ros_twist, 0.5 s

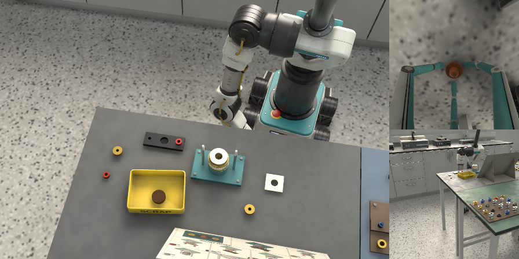R 364 -15 25, 0 0 -100, -58 81 0, 62, tips 0 -37 199, 32 19 199, -32 18 200. Base. Camera 1141 -25 2065, -46 -17 -87, -33 94 -1

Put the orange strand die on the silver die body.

twist: {linear: {x: 0.001, y: -0.001, z: -0.008}, angular: {x: 0.01, y: 0.00, z: 0.01}}
gripper: {position: 0.057}
thumb: {thumb_x: 0.000, thumb_y: 0.006, thumb_z: 0.000}
index: {index_x: -0.006, index_y: -0.003, index_z: 0.001}
middle: {middle_x: 0.008, middle_y: -0.003, middle_z: 0.001}
cmd_vel: {linear: {x: 0.000, y: 0.000}, angular: {z: 0.000}}
